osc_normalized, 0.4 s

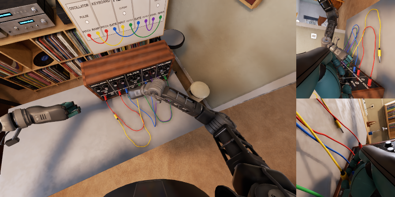R 506 63 912, 54 17 -82, -30 95 0, 3, tips 18 33 107, 19 58 108, 7 45 63, -10 43 56. L 381 329 1078, 65 -10 -75, 14 99 -1, 14, tips 17 -27 107, 17 -67 108, 6 -43 75, -10 -40 66. Base. Head -5 68. Camera 217 -5 1516, 37 -3 -93, -8 -100 0

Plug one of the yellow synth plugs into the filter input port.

[0.020, 0.003, -0.011, 0.006, -0.018, -0.001, 1.00, 0.000, 0.000, 0.000, 0.000, 0.000, 0.000, 0.000, 0.000, 0.000, 0.000, 0.000, 0.000, 0.000, 0.000, 0.000, 0.000, 0.000, 0.000, 0.71, 0.000, 0.000, 0.000, 0.000, 0.000, 0.000, 0.000, 0.000, 0.000, 0.000, 0.000, 0.000, 0.000, 0.000, 0.000, 0.000, 0.000]
